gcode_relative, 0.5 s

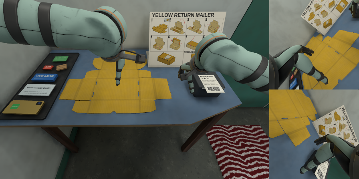R 548 -203 936, -7 -20 -98, 98 16 -10, 81, tips 13 -10 103, 18 89 104, 3 90 105. L 531 52 1001, -2 6 -100, -100 5 3, 81, tips 13 10 103, 18 -89 104, 3 -90 105. Base. Head 0 35. Camera 195 -1 1285, 67 0 -74, 0 -100 0

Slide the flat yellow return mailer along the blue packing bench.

T1 G91 G1 X93.7 Y51.6 Z-30.9
T2 G91 G1 X52.2 Y91.4 Z-37.5 A2.9 B1.2 C-2.1 S80.6
